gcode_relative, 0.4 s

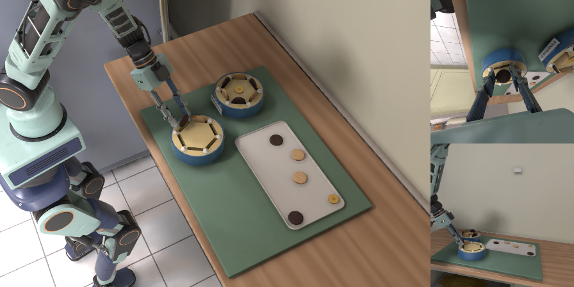R 368 -165 108, 15 -54 -83, 96 27 -1, 40. Camera -89 -897 1180, 36 45 -82, 79 -62 1

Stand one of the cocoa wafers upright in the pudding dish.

G91 G1 X-0.2 Y1.4 Z-11.2 A-0.3 B-0.4 C0.0 S39.1
